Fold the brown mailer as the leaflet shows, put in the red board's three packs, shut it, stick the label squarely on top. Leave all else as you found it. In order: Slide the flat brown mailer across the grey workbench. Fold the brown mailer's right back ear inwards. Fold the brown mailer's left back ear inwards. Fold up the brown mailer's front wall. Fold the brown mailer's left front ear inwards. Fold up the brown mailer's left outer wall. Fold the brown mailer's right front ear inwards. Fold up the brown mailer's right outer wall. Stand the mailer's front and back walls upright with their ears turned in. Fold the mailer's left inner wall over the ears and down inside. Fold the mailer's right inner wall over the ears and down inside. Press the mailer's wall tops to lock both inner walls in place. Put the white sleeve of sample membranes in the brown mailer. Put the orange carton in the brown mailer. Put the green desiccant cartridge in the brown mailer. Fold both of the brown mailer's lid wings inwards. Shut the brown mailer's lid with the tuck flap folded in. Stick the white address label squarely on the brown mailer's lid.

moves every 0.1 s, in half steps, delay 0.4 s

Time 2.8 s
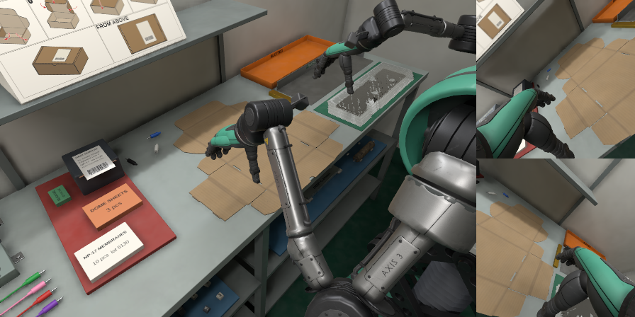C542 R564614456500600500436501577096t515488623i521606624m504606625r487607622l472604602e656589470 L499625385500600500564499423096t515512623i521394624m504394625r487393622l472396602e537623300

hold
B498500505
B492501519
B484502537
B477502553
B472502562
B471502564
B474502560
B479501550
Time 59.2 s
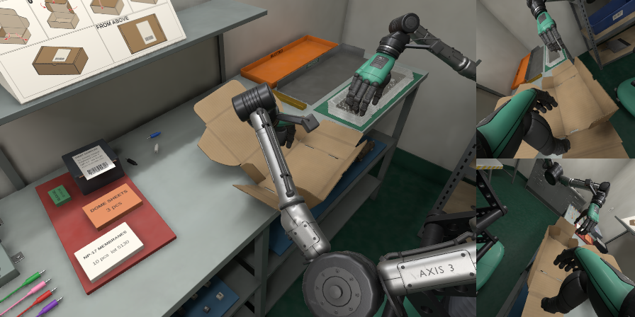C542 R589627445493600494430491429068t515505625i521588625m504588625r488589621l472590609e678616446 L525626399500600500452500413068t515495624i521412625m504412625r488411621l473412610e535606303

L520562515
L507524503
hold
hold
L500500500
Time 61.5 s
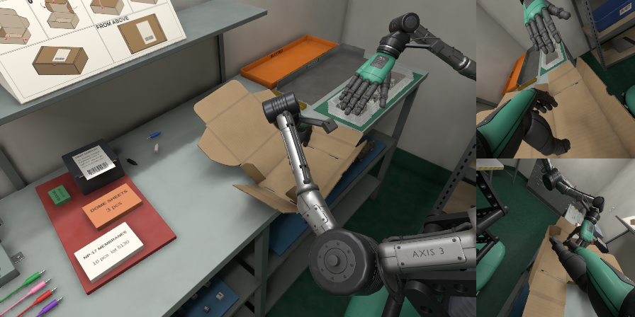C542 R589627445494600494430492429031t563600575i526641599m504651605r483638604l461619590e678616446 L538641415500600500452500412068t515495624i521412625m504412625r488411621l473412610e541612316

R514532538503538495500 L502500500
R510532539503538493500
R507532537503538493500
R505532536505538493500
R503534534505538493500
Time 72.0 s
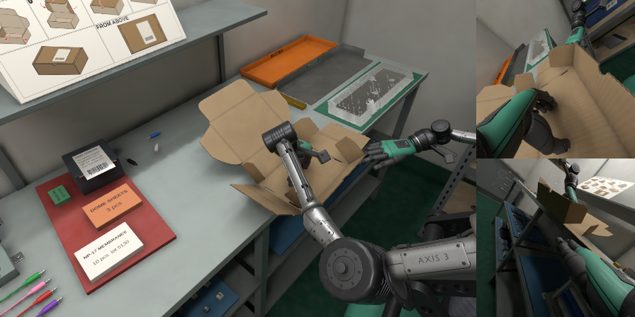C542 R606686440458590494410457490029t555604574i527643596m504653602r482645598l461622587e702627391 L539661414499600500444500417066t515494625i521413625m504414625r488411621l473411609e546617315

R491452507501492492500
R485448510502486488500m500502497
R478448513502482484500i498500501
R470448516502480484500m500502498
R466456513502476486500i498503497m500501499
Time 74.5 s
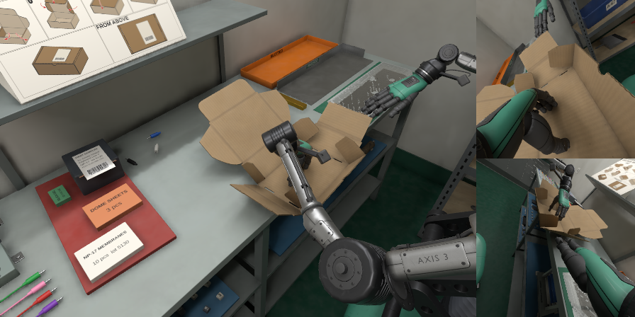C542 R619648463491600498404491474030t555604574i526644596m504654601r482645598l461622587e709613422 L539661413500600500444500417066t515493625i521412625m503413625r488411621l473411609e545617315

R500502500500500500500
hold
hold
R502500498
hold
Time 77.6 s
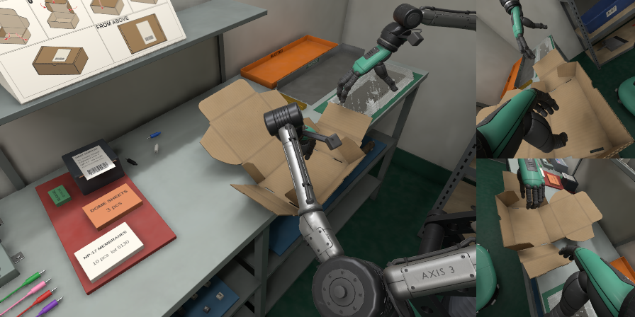C542 R591626457520597487402520498096t515474615i521617617m504619617r488620613l472615595e689583460 L538640403497600503446501416046t515484624i521422625m504423625r488421621l472420609e540612305

R391478475491514479500 L530502390522492523500
R392492479491514481500 L529502397521494521500
R415532496494510487500 L523500436512496512500
R443566514
R472556518500502498500 L502500502500500500500
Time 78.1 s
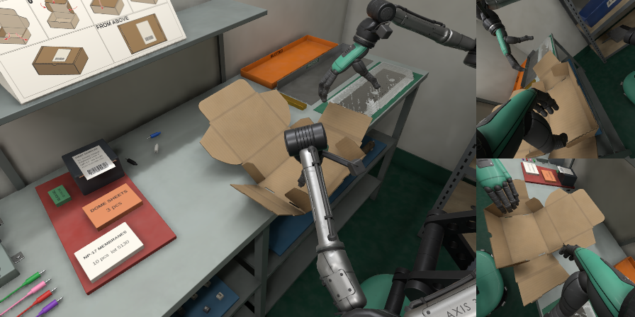C542 R574622453529593480405531504096t515474615i521619616m504620617r488620613l472615594e666597461 L541639388485598513450504414048t515485624i521422625m504422625r488421621l472420609e543613286

hold
R500504502
hold
hold
hold
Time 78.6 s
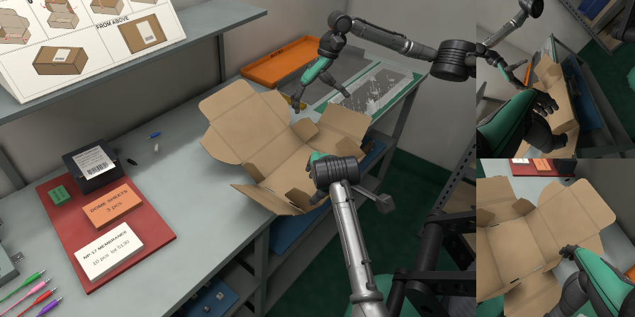C542 R558630453537589474409540508096t515474615i521619616m504620617r488620613l472615594e643601458 L544639377476595520452507413048t515485624i521422625m504422625r488421621l472420609e549607265

hold
R502500502
hold
hold
hold
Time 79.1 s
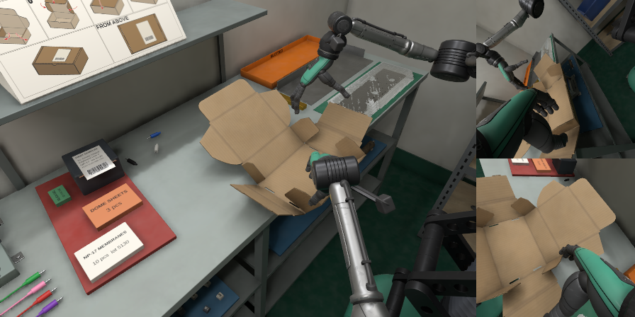C542 R558631453536590474409540508096t515474615i521619616m504620617r488620613l472615594e643601458 L544639377477595520452507413048t515485624i521422625m504422625r488421621l472420609e549607265

L495514507t500497500i500502500m500503500r500503500l500503500
L488530512t500495500i500505500m500505500r500505500l500506500
L484538512t500495500m500505500r500505500
L484538512t500496500i500505500m500505500r500505500l500506500
L484538512t500496500i500505500m500505500r500505500l500505500
L486534512t500496500i500505500m500505500r500505500l500505500
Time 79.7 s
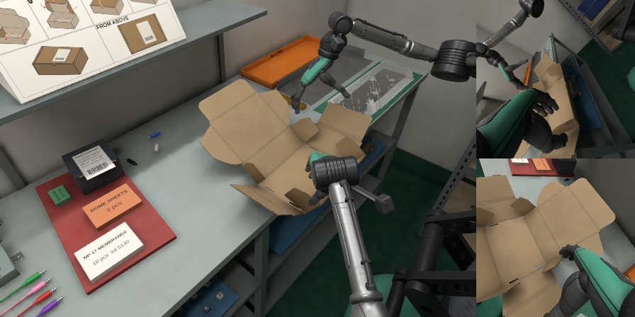C542 R558631453536590474409540509096t515474615i521619616m504620617r488620613l472615594e643601458 L543640377477595520452507413047t515484624i521422625m504423625r488422621l472421609e549608266

L491520509t500496500i500505500m500505500r500505500l500505500
Lt500496500i500505500m500505500r500505500l500505500
L500500500t500495500i500505500m500505500r500505500l500505500
Lt500495500i500505500m500505500r500505500l500505500
Lt500495500i500505500m500505500r500505500l500505500
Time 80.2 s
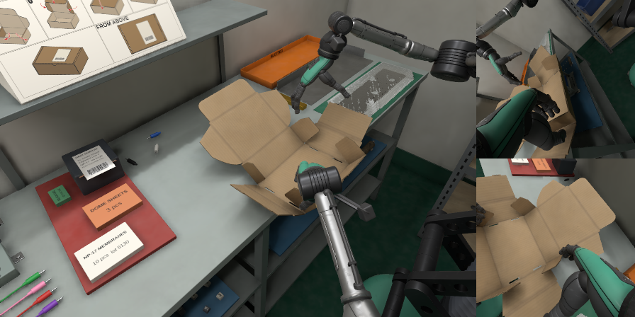C542 R558631453536590474409540509096t515474615i521619616m504620617r488620613l472615594e643601458 L539650381477595520452507413031t515477624i521431625m504431625r488431621l472430609e550612269

Lt500495500i500505500m500505500r500505500l501505500
Lt500495500i500505500m500505500r500505500l501505500
Lt500495500i500505500m500505500r500505500l500505500
L502502502498506502500t500495500i500505500m500505500r500505500l500505500
L502506502496512503500t500495500i500505500m500505500r500505500l500504500
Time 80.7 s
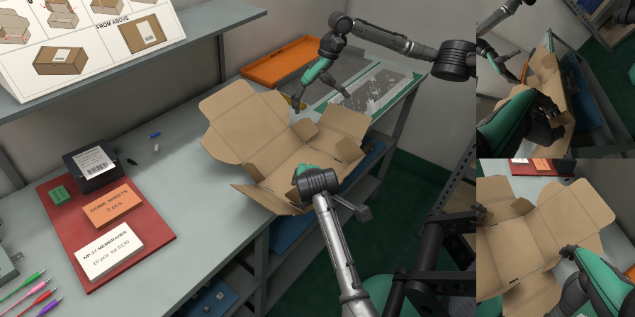C542 R558631453536590474409540509096t515474615i521619616m504620617r488620613l472615594e643601458 L539651381477595520452507413016t515470624i521439625m504439625r488439621l472438609e550612270

L503504506495522505500t500495500i500505500m500504500r500504500
L503502510493530505500t500494498i500503499m500501499r500505500l500504500
L504502512491534507500t502482493i499508496m500504497
L502502512491532505500t503472486i499513493m500506496r500504498
L494502513489520496500t504471485i499515492m501507496r501505498
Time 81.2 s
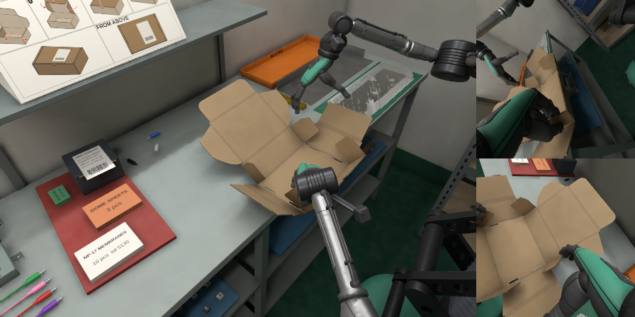C542 R558631453536590474409540509096t515474615i521619616m504620617r488620613l472615594e643601458 L539651381477595520448505415002t515463625i521446626m504447626r488447622l472446609e549612271

L484504516486508486500t503472486i499518492m501508496l500501500
L480506517481500481500r501503499
L480508517478496475500r500503498
L480510515478494473500
L482510513478494475500
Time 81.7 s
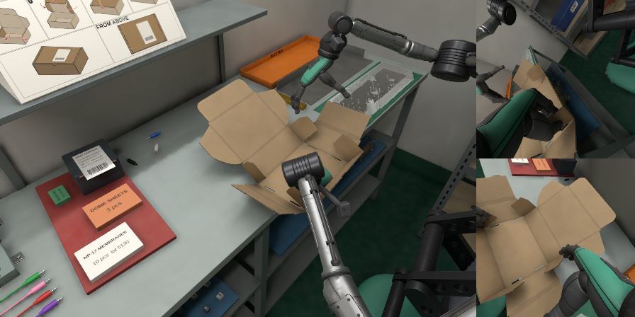C542 R558631453536590474409540509096t515474615i521619616m504620617r488620613l472615594e643601458 L539652384479596519428497431000t516459623i520447625m504449625r487451621l472450609e545613280

L489506508486496486500
hold
L500504500500500500500
hold
hold
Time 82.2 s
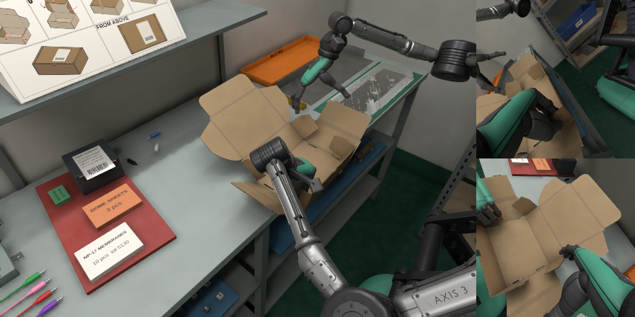C542 R558631453536590475409540509096t515474615i521619616m504620617r488620613l472615594e643601458 L535654387501600500429500430000t516460624i521447626m504449625r487452621l472451609e541613295

R501516506 L500502500
R503530508
R507532505
R508522501 Lt501472487r501503499
R510516497
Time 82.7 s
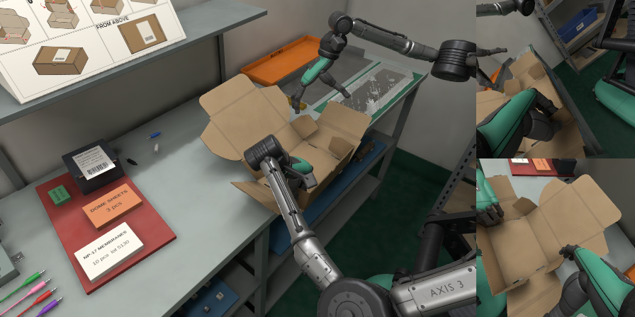C542 R558631453536590474409540509096t515474615i521619616m504620617r488620613l472615594e643601458 L535654388503600498429501430000t516460624i521447626m504449625r487452621l472451609e541613296

R509510491500502502500
R503506479502510500500
R497500468502518500500
R495498462504520499500
R497500464504518499500
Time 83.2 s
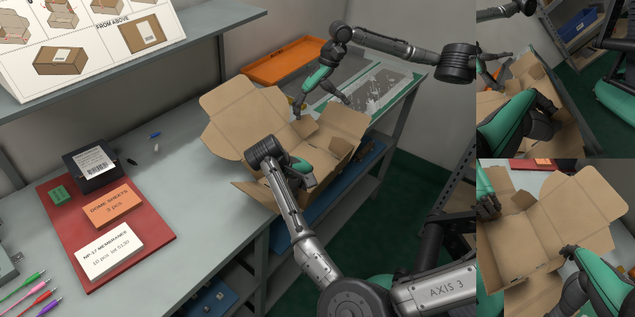C542 R560637454536590474409540508096t515474615i521619616m504620617r488620613l472615594e646603457 L535654388503600498429501430000t516460624i521447626m504449625r487451621l472451609e541613296

R501502467506512501500
R506504471507506503500
R510506472507500505500
R512508472505498505500m499499500
R512510470505504507500
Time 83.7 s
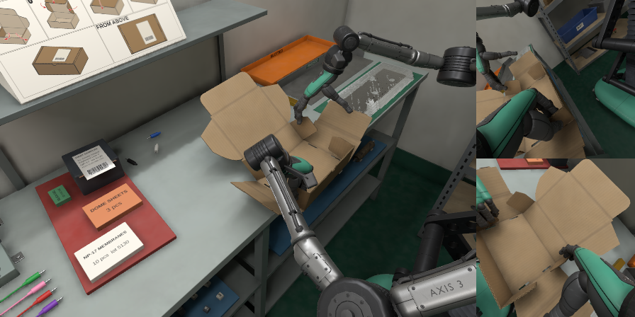C542 R560638446533590472411539522096t515474615i521619616m504620617r487620613l472615594e648605456 L535654388503600498429501430000t516460624i521447626m504449625r487452621l472451609e541613296

R511514468505512509500m499498500r502500500
R509518466506518513500r503500500 Lt500472486i498518491m500506497r501504498
R509522466506520515500
R508522471507518519500m499497501
R507522479509512523500r504500500
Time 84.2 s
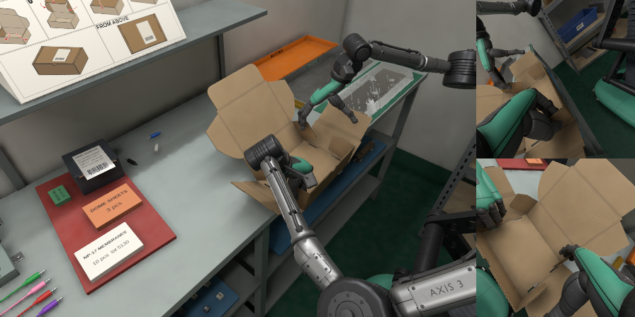C542 R562640439527593477410533528096t515474615i521619616m504621617r486620613l472615594e652607456 L535654388503600498429501430000t516460624i521447625m504449625r487452621l472451609e541613296

R506524487512506527500m498496501e550500497
R507526493515502530500m498496502r504501500
R505526495517498532500r505501500
R504524497515498532500r505502499
R500516498509498521500m497496502r505503498
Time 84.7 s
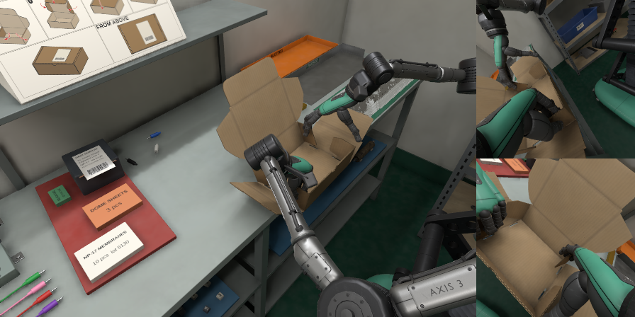C542 R563645432508598481412515544096t515474615i521619616m505621616r486620614l472615594e662611453 L535654388503600498429501429000t516461624i524449625m504449625r488451622l472451609e541613297

hold
Rm497495501r505504498
Rr506504498
Rr506505498
R500502500t499501500m496496502r506505497 Lt500478490i495514493m501505498
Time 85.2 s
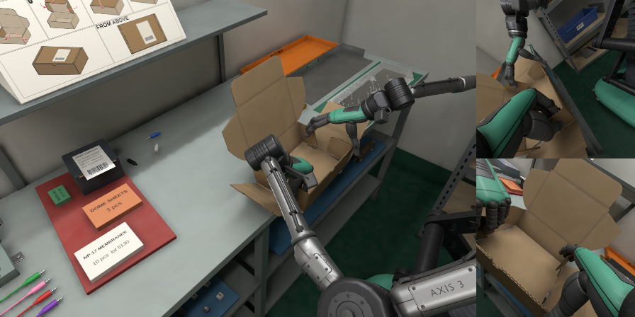C542 R564650431482598494412487546096t516474615i521619616m505621617r486618614l472615594e675611451 L535654388503600498429500429000t516461624i524449625m504449625r488451622l472451609e541613296

Rr506505497 Lt500492497i498504498m500502499r500502499
Lt500501500i502500500m500499500r500499500l500499500
Rm496495502r507506497 Lt501501500i504499500r500498500l500498500
Lt500501500i502498500m500498500r500497500l500497500
Rm496494502 Lt500501500i501498500m500497500r500497500l500497500
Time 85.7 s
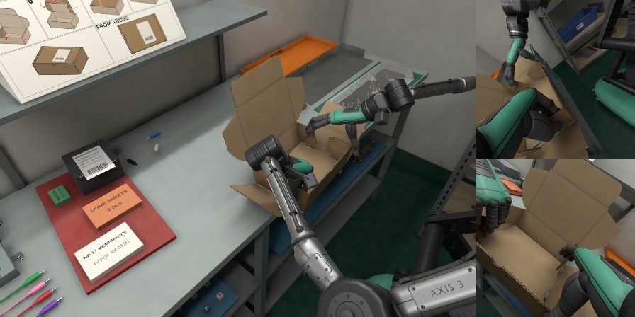C542 R564650431482598494412486545096t515474615i521619616m505620616r487619614l472615594e675611451 L535654388503600497429500429000t516461624i522449625m504449625r487451622l472451609e541613296

Rt501499500r507505496l500501499 Lt499505500i501494500m500493500r500493500l500493500
Rm496494502 Lt499511499i500488500m500489500r500487500l500485500
Rm496496502r505504497 Lt499518499i500485500m500489500r500484500l500483500
Lt499517500i499482501m500486501r500483500l499482500
Rr504503498 Lt499515500i498483500m500484500r500483500l501486500
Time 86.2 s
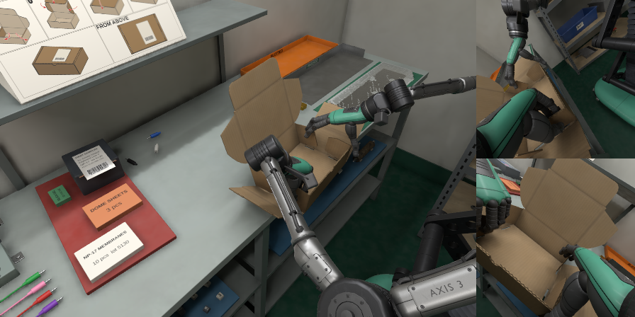C542 R564651431482598494412487545096t514475615i521619616m504620617r488620614l472616594e675611451 L535654388503600498429500429003t517464624i524446625m504447625r487448622l472448609e541613296

Lt500508500i497488500m500486500l501490500
Rr503502499 Lt500503500m500491500r500493500l501493500
Rm497497501 Ll500495500
Rr503501499
Rr503501499
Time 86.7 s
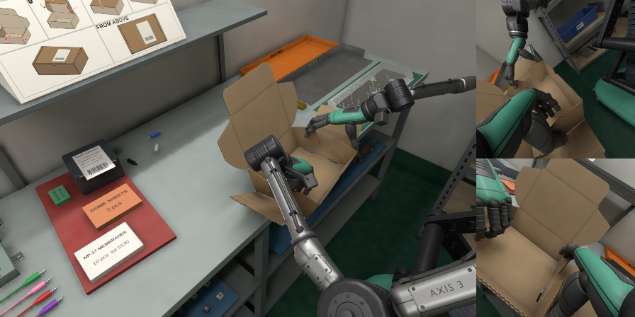C542 R563651431481598494412486545096t515474615i521619616m504619617r489622612l472615594e675611451 L535654388503600498429500429046t515486624i523423626m504427625r487424622l472424609e541613296

L500496500
Rr502500500 L500478500
Rm497498501 L498456498
Rm498498501 L491436495
Rr502500500 L485424492
L476416485
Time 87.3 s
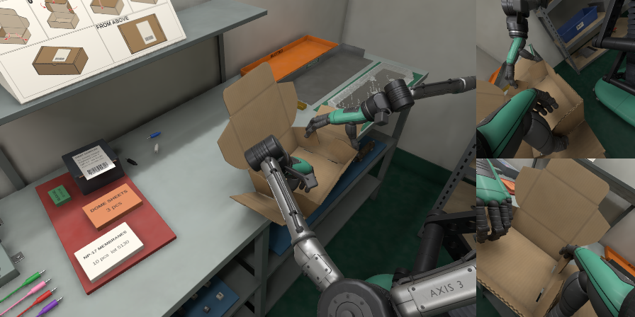C542 R563651431481598494412486545096t515474615i521619616m503619617r489622612l472615594e675611451 L535654388503600498429500429056t515489624i521417625m504418625r487417622l472415609e541613296

Rr502499500 L465416479502498498500
Rm499498500r502499501 L448442459509492493500
Rm499499500 L434474439518484487500
L425494428524480484500
Rr501499500 L419502429526482484500
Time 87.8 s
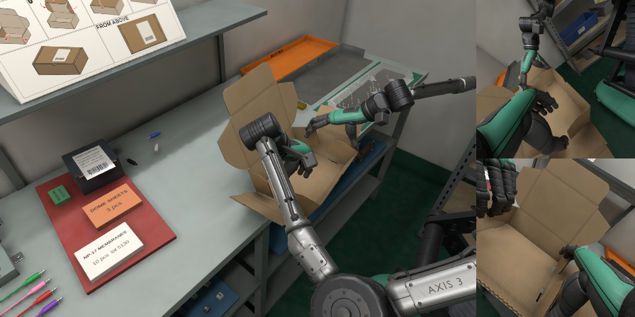C542 R563651431481598494412486545096t515474615i521619616m503619617r488621613l472615594e675610451 L531637386503600498429500429056t515489624i521417625m504418625r487417622l472415609e537608296

L415518442524488484500
Rr501498500 L414534454520492485500
L420552467518496485500
Rm499500500 L430566476518498487500
Rr501499501 L458584488518500487500
